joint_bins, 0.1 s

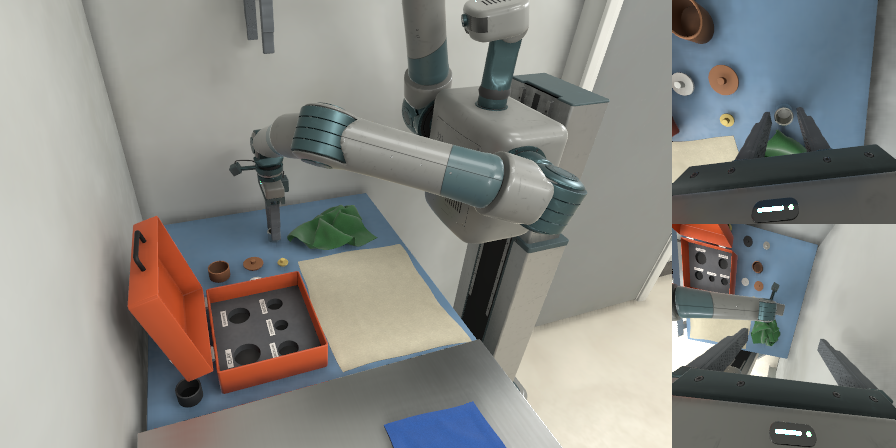R joints 166 -17 146 82 22 95 146, 503 -280 513, 0 0 -100, 9 -100 0, 128. L joints 108 -16 -117 80 -65 63 -94, 515 -212 34, 0 0 -100, 1 -100 0, 47. Torso joints 656. Base. Camera 673 789 749, -26 -78 -57, -95 31 2

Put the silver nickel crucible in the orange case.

128 128 128 128 128 128 128 255 128 128 128 128 128 128 128 86 128 128 128 128
